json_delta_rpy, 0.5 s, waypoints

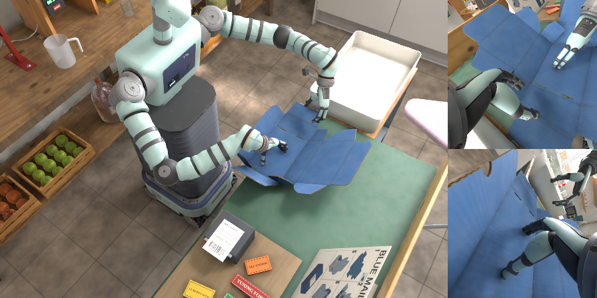R 560 -29 12, 21 -5 -98, 29 96 2, 81, tips 12 -11 103, 18 89 104, 3 90 105. L 596 172 90, -38 -22 -90, -82 53 22, 57, tips 13 -5 105, 17 -74 106, 4 -74 105. Base. Camera 927 -723 1175, -38 43 -82, 81 59 -6

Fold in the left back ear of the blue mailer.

{"right": {"position": {"x": -0.3, "y": -0.1, "z": -10.5}, "rotation": {"roll": -0.9, "pitch": 0.8, "yaw": 0.3}, "thumb": {"thumb_x": 3.8, "thumb_y": 1.8, "thumb_z": 0.9}, "index": {"index_x": 0.0, "index_y": 0.3, "index_z": 0.2}, "middle": {"middle_x": 3.4, "middle_y": 0.8, "middle_z": 0.9}}, "left": {"position": {"x": 19.8, "y": 13.5, "z": -17.3}, "rotation": {"roll": -0.6, "pitch": 10.5, "yaw": 17.9}, "thumb": {"thumb_x": 0.1, "thumb_y": 0.3, "thumb_z": 0.0}, "index": {"index_x": 0.0, "index_y": -0.2, "index_z": 0.0}, "middle": {"middle_x": 0.0, "middle_y": -0.2, "middle_z": 0.0}}, "base": {"forward": -0.2, "left": 0.0, "turn_left": 0.0}}
